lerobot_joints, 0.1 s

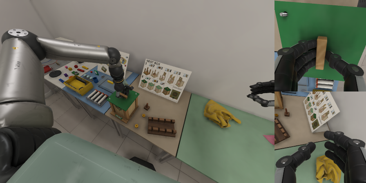R joints 34 86 -17 104 -58 28 134, 562 -380 410, 52 62 -58, 85 -39 35, 17, tips 0 -18 145, 23 16 146, 0 16 146, -23 16 146. L joints 111 50 -120 113 -70 4 138, 502 269 205, 7 -2 -100, -97 22 -7, 12, tips 0 17 145, 23 -13 146, 0 -13 147, -23 -13 146. Torso joints 805. Base. Head 20 48. Camera 129 25 729, 62 22 -75, 34 -94 0
{"right_j1.pos": 34.3, "right_j2.pos": 86.1, "right_j3.pos": -16.5, "right_j4.pos": 103.9, "right_j5.pos": -58.4, "right_j6.pos": 28.2, "right_j7.pos": 133.8, "right_grip.pos": 13, "right_thumb_x.pos": 0.0, "right_thumb_y.pos": -18.3, "right_thumb_z.pos": 144.8, "right_index_x.pos": 23.0, "right_index_y.pos": 16.3, "right_index_z.pos": 146.4, "right_middle_x.pos": 0.0, "right_middle_y.pos": 16.3, "right_middle_z.pos": 146.4, "right_ring_x.pos": -23.0, "right_ring_y.pos": 16.3, "right_ring_z.pos": 146.4, "left_j1.pos": 111.5, "left_j2.pos": 50.0, "left_j3.pos": -119.9, "left_j4.pos": 112.9, "left_j5.pos": -69.8, "left_j6.pos": 4.3, "left_j7.pos": 138.3, "left_grip.pos": 10, "left_thumb_x.pos": 0.0, "left_thumb_y.pos": 16.5, "left_thumb_z.pos": 144.6, "left_index_x.pos": 23.0, "left_index_y.pos": -13.5, "left_index_z.pos": 146.4, "left_middle_x.pos": 0.0, "left_middle_y.pos": -13.4, "left_middle_z.pos": 146.5, "left_ring_x.pos": -23.0, "left_ring_y.pos": -13.3, "left_ring_z.pos": 146.2, "t1.pos": 804.9, "forward.pos": 0.0, "left.pos": 0.0, "turn_left.pos": 0.0, "pan.pos": 19.6, "tilt.pos": 48.3}

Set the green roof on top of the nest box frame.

{"right_j1.pos": 34.4, "right_j2.pos": 86.0, "right_j3.pos": -16.5, "right_j4.pos": 103.8, "right_j5.pos": -58.6, "right_j6.pos": 28.1, "right_j7.pos": 133.8, "right_grip.pos": 14, "right_thumb_x.pos": 0.0, "right_thumb_y.pos": -18.2, "right_thumb_z.pos": 144.9, "right_index_x.pos": 23.0, "right_index_y.pos": 16.6, "right_index_z.pos": 146.5, "right_middle_x.pos": 0.0, "right_middle_y.pos": 16.6, "right_middle_z.pos": 146.5, "right_ring_x.pos": -23.0, "right_ring_y.pos": 16.6, "right_ring_z.pos": 146.5, "left_j1.pos": 111.2, "left_j2.pos": 49.9, "left_j3.pos": -120.0, "left_j4.pos": 112.6, "left_j5.pos": -69.5, "left_j6.pos": 4.1, "left_j7.pos": 138.1, "left_grip.pos": 0, "left_thumb_x.pos": 0.0, "left_thumb_y.pos": 5.0, "left_thumb_z.pos": 140.1, "left_index_x.pos": 23.0, "left_index_y.pos": -7.4, "left_index_z.pos": 144.3, "left_middle_x.pos": 0.0, "left_middle_y.pos": -6.3, "left_middle_z.pos": 144.0, "left_ring_x.pos": -23.0, "left_ring_y.pos": -6.8, "left_ring_z.pos": 144.3, "t1.pos": 804.9, "forward.pos": 0.0, "left.pos": 0.1, "turn_left.pos": 0.0, "pan.pos": 19.6, "tilt.pos": 48.2}
